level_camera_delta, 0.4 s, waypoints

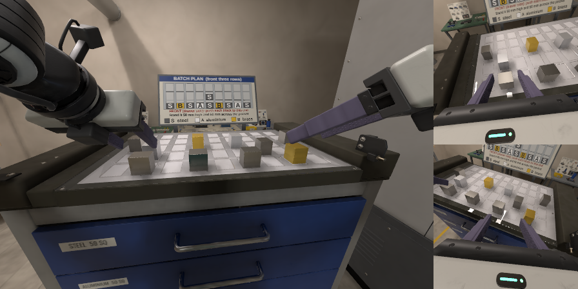R 186 72 278, -32 57 76, 92 0 39, 82. L -193 110 334, -8 60 80, 100 0 10, 68. Base. Head 2 19. Camera 448, 0 33 95, 100 0 0

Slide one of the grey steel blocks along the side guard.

R498502491499505500500 L496513506500496500500 B500500500 E500500
